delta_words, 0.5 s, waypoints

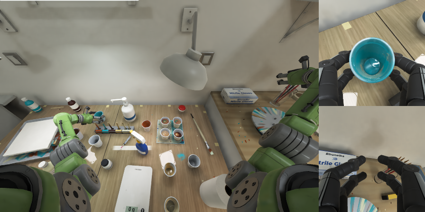R 700 329 514, 36 50 79, 88 -47 -10, 22, tips 18 -19 146, 18 19 146, -18 19 146, -18 -19 146. L -487 708 514, 35 71 61, 87 0 -49, 47, tips 19 32 146, 18 -31 146, -18 -29 146, -18 30 146. Base. Head 0 48. Camera 757, 0 74 67, 100 0 0

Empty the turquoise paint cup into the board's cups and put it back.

R right 0 close 1t500500500i500500500m500500500r500500500 L right 0 open 2t500501500i500498500m500498500r500502500 B500500500
